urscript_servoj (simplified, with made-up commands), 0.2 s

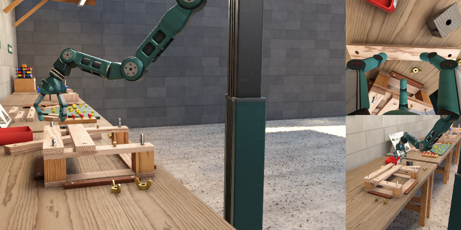R joints 12 34 73 20 -73 149, 617 -76 117, -1 0 -100, -94 -33 0, 84, tips 0 -50 152, 44 25 152, -44 25 152. Torso joints 783. Base. Camera 173 1365 306, -2 -99 -13, -100 2 0
servoj([0.2085, 0.5978, 1.2718, 0.3567, -1.2714, 2.5996])
rq_move(110)
set_thumb([0.000, -0.050, 0.152])
set_index([0.044, 0.025, 0.152])
set_middle([-0.044, 0.025, 0.152])
set_torso([0.783])
set_base([0.000, 0.000, 0.0000])

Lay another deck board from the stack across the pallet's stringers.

servoj([0.2185, 0.5965, 1.1910, 0.3625, -1.1830, 2.5769])
